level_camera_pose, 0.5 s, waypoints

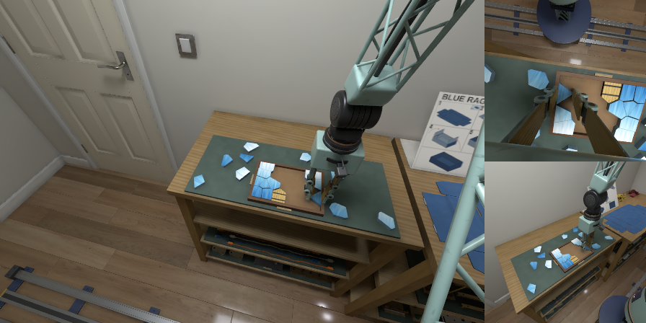R 256 622 426, 0 100 0, -97 0 24, 39. Camera 674, 0 73 68, 100 0 0
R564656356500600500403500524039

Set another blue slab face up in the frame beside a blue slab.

R564656356500600500403500524054
